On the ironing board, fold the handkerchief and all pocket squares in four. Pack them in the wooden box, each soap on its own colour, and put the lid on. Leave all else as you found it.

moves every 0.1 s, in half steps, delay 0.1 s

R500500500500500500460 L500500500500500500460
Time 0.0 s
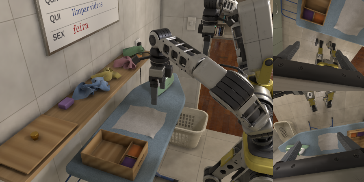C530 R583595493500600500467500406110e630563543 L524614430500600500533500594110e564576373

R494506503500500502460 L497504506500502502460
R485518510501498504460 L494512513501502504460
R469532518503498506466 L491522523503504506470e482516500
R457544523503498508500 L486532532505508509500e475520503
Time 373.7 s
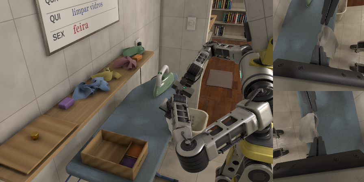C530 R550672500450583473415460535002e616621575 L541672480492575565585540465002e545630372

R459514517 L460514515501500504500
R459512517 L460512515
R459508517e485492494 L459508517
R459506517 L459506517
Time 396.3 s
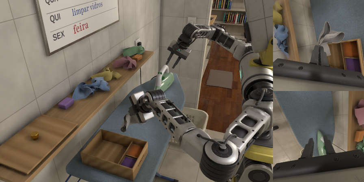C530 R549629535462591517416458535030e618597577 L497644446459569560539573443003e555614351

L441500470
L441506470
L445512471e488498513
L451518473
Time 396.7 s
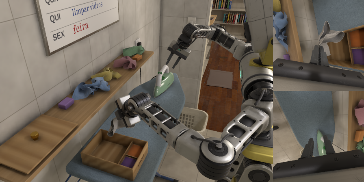C530 R549629535462591517416458535030e618597577 L482645439460569560539572443003e554615353

L462518481500498500500
L474514486
L485508492
hold
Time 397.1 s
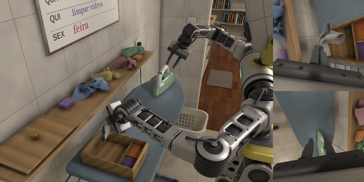C530 R549629535462591517416458535030e618597577 L475648435459569560539572443003e552615355

hold
hold
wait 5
L497504506
L494508511
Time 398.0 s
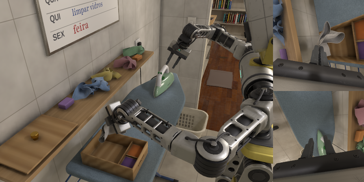C530 R549629535462591517416458535030e618597577 L474648435459569559539572443003e552616356

L490514517
L487520521500502500500
L487526522
L489528521
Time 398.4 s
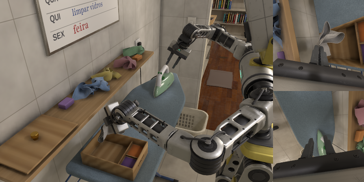C530 R549629535462591517416458535030e618597577 L472652439460569560539572443003e549617359

L490530517498500500500
L492532513
L492534511498500500500
L495538509496500497500
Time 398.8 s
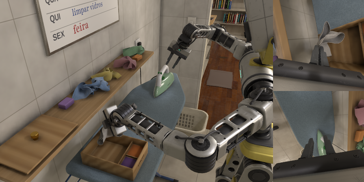C530 R549629535462591517416458535030e618597577 L470659442460570559539571442003e547620363

L497538506494500497500
L500538502494498497500
L503538492495498495500
L504536484493500493500
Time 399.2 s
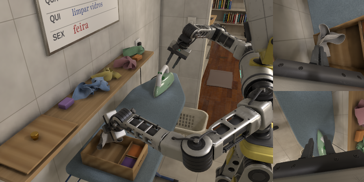C530 R549629535462591517416458535030e618597577 L470667443462573556541568439003e546622366

L507534481491500493500
L509534479491500495500e501496496
L507532475491500495500
L507528475489500492500
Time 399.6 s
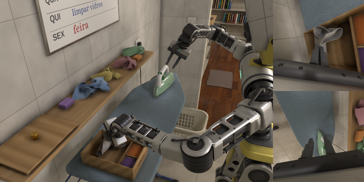C530 R549630535462591517416458535030e618597577 L471675439465578551544562435003e546623366

L509528475489500491500
L509526475491500493500
L507520479493500495500
L504512484494500497500
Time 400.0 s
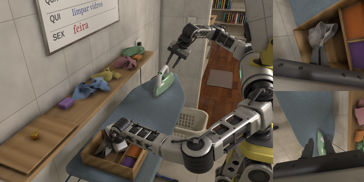C530 R549629535462591517416458535030e618597577 L473681434469584546547555431003e546623365

L503506492496500497500
hold
hold
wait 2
L500502498498500500500
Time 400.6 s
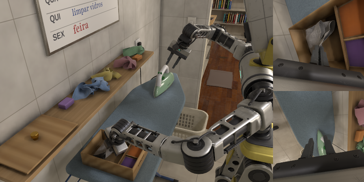C530 R549629535462591517416458535030e618597577 L473682432471585544548553430003e546623365

L501506494496500497500
L504510488494500497500
L504514486495500495500
L506516485493500495500
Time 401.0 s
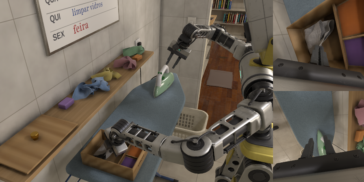C530 R549629535462591517416458535030e618597577 L474683431472586542548550428003e546623365

L506518485491500495500
L506520487491500493500
L506520487491500493500
L506520487491500495500
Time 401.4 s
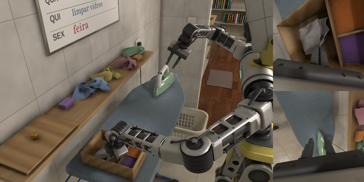C530 R549629535462591517416458535030e618597577 L475687427475590536551544426003e546624366

L504516488491500495500
L503514490493500495500
L503512494
L503508496498500498500
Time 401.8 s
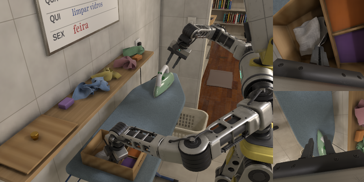C530 R549629535462591517416458535030e618597577 L476690425479593531552537423003e545624368

hold
hold
hold
L500502500500500500517
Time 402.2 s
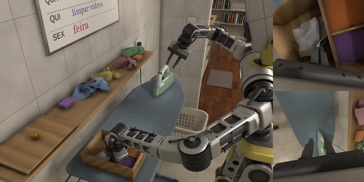C530 R549629535462591517416458535030e618597577 L476691425480593530552536423003e545624368

hold
hold
hold
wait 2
L500496500
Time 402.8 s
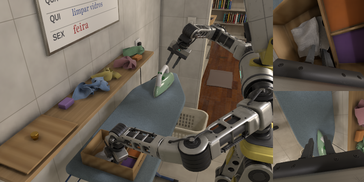C530 R549629535462591517416458535030e618597577 L476691425480593530552536423020e545624368

L500490498
L503482492
L505476491
L507470491
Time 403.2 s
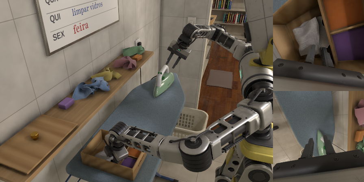C530 R549629535462591517416458535030e618597577 L476689424480593530552536423020e545624367

L507466491
L507464491
L509466493
L509466495502500500500
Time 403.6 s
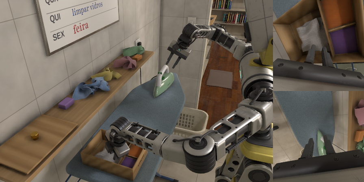C530 R549629535462591517416458535030e618597577 L478681422479593530552536423020e547621363

L507464495502500502500
L506464497502500502500
L506466497e506482489
L506472499502500500500
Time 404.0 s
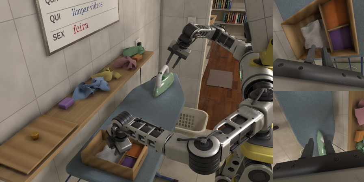C530 R549629535462591517416458535030e618597577 L480673421478592531552538423020e549618360

L504480499
L502488498
hold
hold
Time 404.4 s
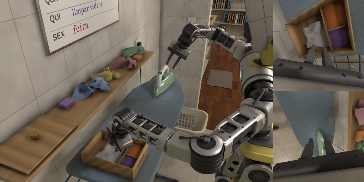C530 R549629535462591517416458535030e618597577 L480669420478592532552539424020e549616359

hold
L503486504503498504510
L507470507509496507500
L510450513513494510500
L513436522517492512500
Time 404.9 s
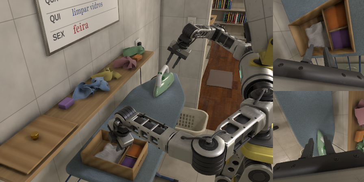C530 R549629535462591517416458535030e618597577 L481666421475591534552542426030e551615357

L514430528520490517500
L512428534522488517500
L511432540522488517500
L510438544522488519500
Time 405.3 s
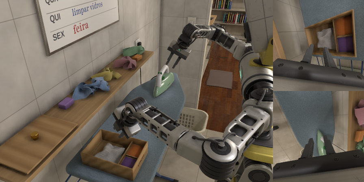C530 R549629535462591517416458535030e618597577 L484652427463581544552558437030e555613351

L509444552522488519500
L506446559522488519500e496494503
L503448567519486521500e484494516
L503452573517486520500
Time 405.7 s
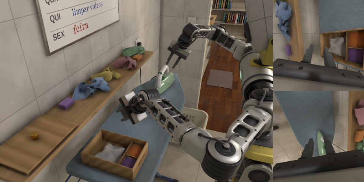C530 R549629535462591517416458535030e618597577 L486639438447567552547574452030e556612351

L502456579517486520500
L497460580517486520500
L494468578517484520500
L490476575515484520500
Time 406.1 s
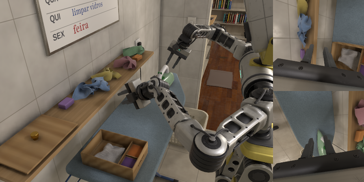C530 R549629535462591517416458535030e618597577 L487629455433551554539586468030e549613359

L480484574514486518500
L470488573512486518500
L463494570510486515500
L459494563508488513500
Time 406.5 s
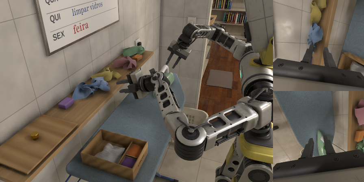C530 R549629535462591517416458535030e618597577 L483625471421535550530594481030e541619374

L463496550505490511500
L473498535503494508500
L486500516
L496500503
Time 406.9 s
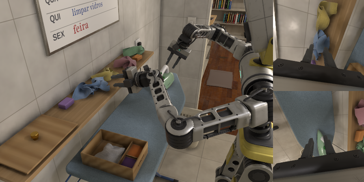C530 R549629535462591517416458535030e618597577 L475624483415526546523597487030e537622388

hold
hold
L498500502500498500500
L493500505500494498500e497494510
L491500509498492498500e493488523
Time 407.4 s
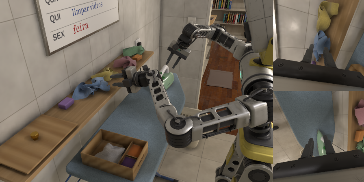C530 R549629535462591517416458535030e618597577 L474624484415526545523597488030e537622389

L488500513499492496500
L486502512499492496500
L484502512499492496500
L485502510499490496500
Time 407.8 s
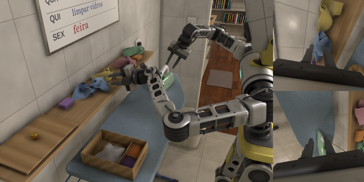C530 R549629535462591517416458535030e618597577 L472624486413528540526596488030e535620395

L485500510498490498500
L485502508500492498500
L485508506500494498500
L485512506500496500500
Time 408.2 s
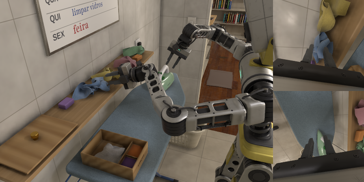C530 R549629535462591517416458535030e618597577 L468625488411531533529595490030e535620401

L485514506500496500500
L483512506500496500500
L481506506
L483502506500500502500
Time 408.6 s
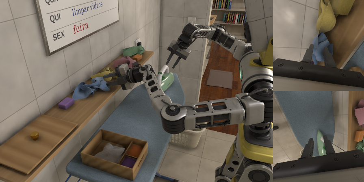C530 R549629535462591517416458535030e618597577 L465627489410531530529595490030e535621404

L483500506
L481500506
L481498506502500502500
L487498504
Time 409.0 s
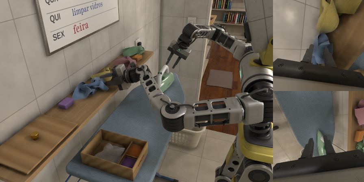C530 R549629535462591517416458535030e618597577 L461628491410530530529595490030e535620407

L492500503
hold
hold
hold
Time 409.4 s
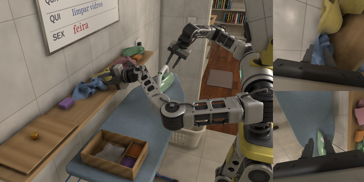C530 R549629535462591517416458535030e618597577 L459627492409529531528596491030e535620408

hold
L500498500500500500495
L500496500
L500496500500500500495
L498496500
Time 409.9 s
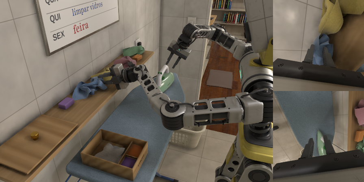C530 R549629535462591517416458535030e618597577 L459627491409529531528596491020e535620408

L494498501500500500495
L490500503
L492502503500500500495
L496502503
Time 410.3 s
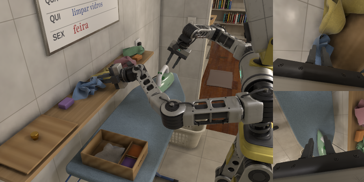C530 R549629535462591517416458535030e618597577 L457627492409529530528596491015e535620409

L498500502500500500497
hold
L500500500500500500497
hold
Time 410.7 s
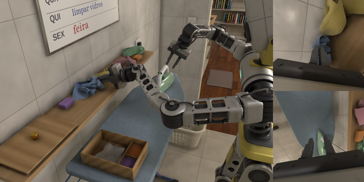C530 R549629535462591517416458535030e618597577 L457627492409529531528596491002e535620410

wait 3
L500500500500500500505
hold
L500496500
L502486498500500498500
L502472498498500498500
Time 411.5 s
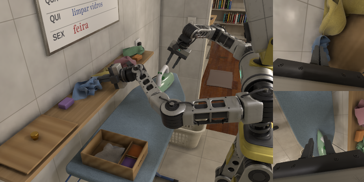C530 R549629535462591517416458535030e618597577 L457627492409529531528596491002e535620410

L504456497497502496500
L506444497499502494500
L509436495499502494500
L513434496497504494500
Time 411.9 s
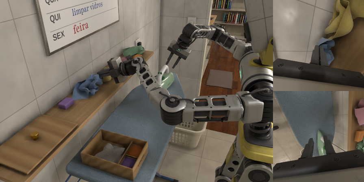C530 R549629535462591517416458535030e618597577 L458618491411532531531595490002e534615409

Re500500500 L515434496497504492500e498452498
L517432494497504492500
L521432493497504492500
L523436493497504490500
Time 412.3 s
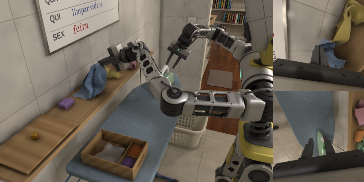C530 R549629535462591517416458535030e618597577 L460605491413537532535593487002e534605409

L525438491495504489500
L529442492495504489500
L534448490495502489500
L540452489496502487500
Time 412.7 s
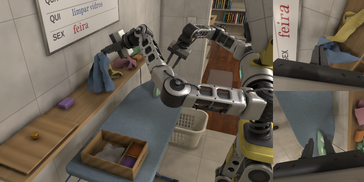C530 R549629535462591517416458535030e618597577 L467590488418546534542589483002e535597409

L548452486494500485500
L554454485494500485500
L561460484494500485500
L563472482492500483500
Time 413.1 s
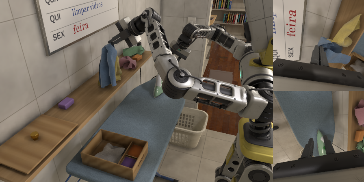C530 R549629535462591517416458535030e618597577 L477579485423555533551583479002e537589410

L563484482492500483500
L565496484492500483500
L567508485492498481500
L569516485492498481500e505482491
